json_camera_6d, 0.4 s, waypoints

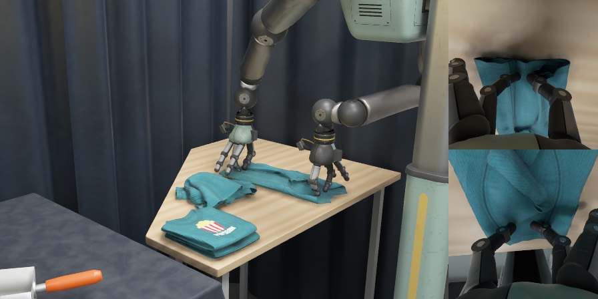R 288 117 1650, 1 95 31, 67 -23 70, 24, tips 0 -22 145, 23 102 129, 0 20 147, -23 102 129. L 58 57 1844, -4 97 26, 68 -16 72, 9, tips 0 15 144, 23 -95 135, 0 -12 146, -23 -96 135. Base. Camera 1353, 1 -96 -29
{"right": {"position": [0.288, 0.117, 1.650], "rotation": [-0.738, -0.204, 0.643, 0.674, -0.235, 0.700], "gripper": 0.024, "thumb": [0.000, -0.022, 0.145], "index": [0.023, 0.102, 0.129], "middle": [0.000, 0.020, 0.147], "ring": [-0.023, 0.102, 0.129]}, "left": {"position": [0.058, 0.057, 1.844], "rotation": [-0.732, -0.206, 0.650, 0.680, -0.159, 0.716], "gripper": 0.009, "thumb": [0.000, 0.015, 0.144], "index": [0.023, -0.095, 0.135], "middle": [0.000, -0.012, 0.146], "ring": [-0.023, -0.096, 0.135]}, "base": [0.000, 0.000, 0.000]}

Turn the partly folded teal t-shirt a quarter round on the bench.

{"right": {"position": [0.288, 0.117, 1.649], "rotation": [-0.739, -0.202, 0.643, 0.674, -0.240, 0.699], "gripper": 0.038, "thumb": [0.000, -0.033, 0.147], "index": [0.023, 0.103, 0.129], "middle": [0.000, 0.024, 0.147], "ring": [-0.023, 0.102, 0.129]}, "left": {"position": [0.057, 0.060, 1.843], "rotation": [-0.733, -0.204, 0.649, 0.679, -0.156, 0.718], "gripper": 0.015, "thumb": [0.000, 0.019, 0.145], "index": [0.023, -0.100, 0.131], "middle": [0.000, -0.017, 0.146], "ring": [-0.023, -0.101, 0.130]}, "base": [-0.001, 0.000, 0.000]}
